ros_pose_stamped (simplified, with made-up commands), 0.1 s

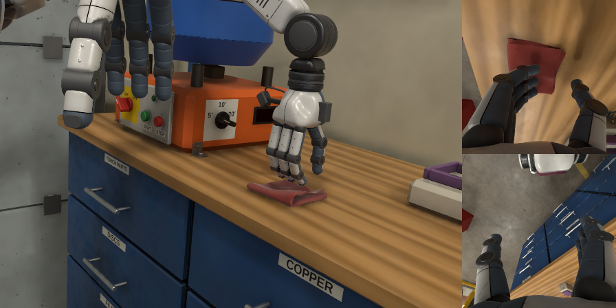R 419 -120 1120, 0 0 -100, 0 100 0, 126, tips 0 -75 145, 23 74 147, 0 74 147, -23 74 147. L 606 321 944, 2 2 -100, 66 75 3, 56, tips 0 66 145, 23 -8 146, 0 -8 147, -23 -8 147. Camera 539 -496 1178, -6 97 -26, 99 9 10
right_pose: {position: {x: 0.4190, y: -0.1196, z: 1.1200}, orientation: {x: 0.000, y: 1.000, z: 0.000, w: 0.000}}
right_gripper: {position: 0.1261}
right_thumb: {thumb_x: 0.0000, thumb_y: -0.0753, thumb_z: 0.1451}
right_index: {index_x: 0.0230, index_y: 0.0736, index_z: 0.1467}
right_middle: {middle_x: 0.0000, middle_y: 0.0736, middle_z: 0.1467}
right_ring: {ring_x: -0.0230, ring_y: 0.0736, ring_z: 0.1467}
left_pose: {position: {x: 0.6061, y: 0.3212, z: 0.9436}, orientation: {x: 0.356, y: 0.935, z: 0.015, w: 0.006}}
left_gripper: {position: 0.0563}
left_thumb: {thumb_x: 0.0000, thumb_y: 0.0658, thumb_z: 0.1454}
left_index: {index_x: 0.0230, index_y: -0.0077, index_z: 0.1464}
left_middle: {middle_x: 0.0000, middle_y: -0.0083, middle_z: 0.1466}
left_ring: {ring_x: -0.0230, ring_y: -0.0079, ring_z: 0.1466}

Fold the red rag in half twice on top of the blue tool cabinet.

right_pose: {position: {x: 0.4193, y: -0.1196, z: 1.1198}, orientation: {x: 0.000, y: 1.000, z: 0.000, w: 0.000}}
left_pose: {position: {x: 0.6072, y: 0.2978, z: 0.9516}, orientation: {x: 0.356, y: 0.935, z: 0.006, w: 0.004}}
left_gripper: {position: 0.0561}
left_thumb: {thumb_x: 0.0000, thumb_y: 0.0667, thumb_z: 0.1452}
left_index: {index_x: 0.0230, index_y: -0.0075, index_z: 0.1464}
left_middle: {middle_x: 0.0000, middle_y: -0.0079, middle_z: 0.1464}
left_ring: {ring_x: -0.0230, ring_y: -0.0082, ring_z: 0.1468}
